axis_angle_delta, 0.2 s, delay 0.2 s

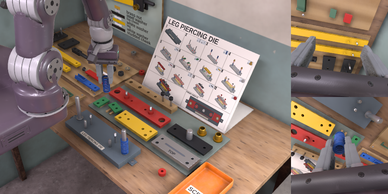R 354 -78 191, 0 -1 -100, -64 77 -1, 24. L 398 504 162, 0 0 -100, 0 100 0, 94. Base. Camera -303 -929 934, 56 56 -61, 71 -71 0

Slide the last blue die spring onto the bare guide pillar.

right position: -6.4 6.4 0.1; rotation: 0.69 0.72 0.01 0.7; gripper: 0.1
left position: 0.0 0.0 0.0; rotation: 0.61 -0.79 -0.06 0.1
